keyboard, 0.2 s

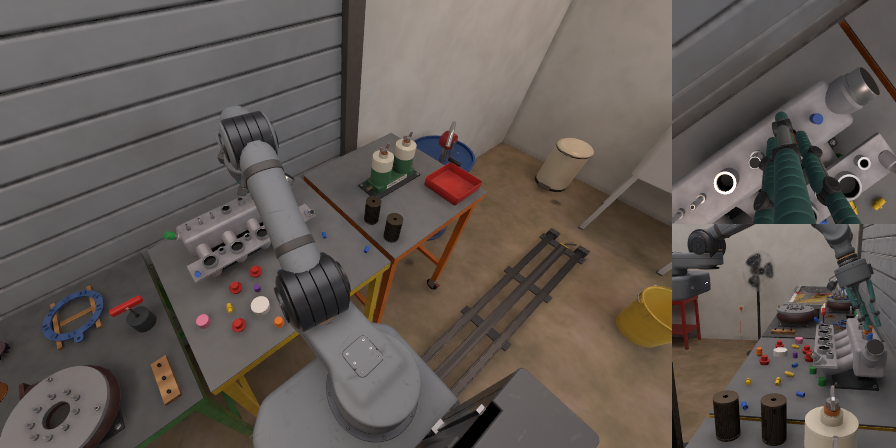R -287 690 768, -11 91 40, 71 -21 67, 27. Base. Camera 1717, 0 76 65, 100 0 0

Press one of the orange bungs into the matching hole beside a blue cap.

> f5 x26
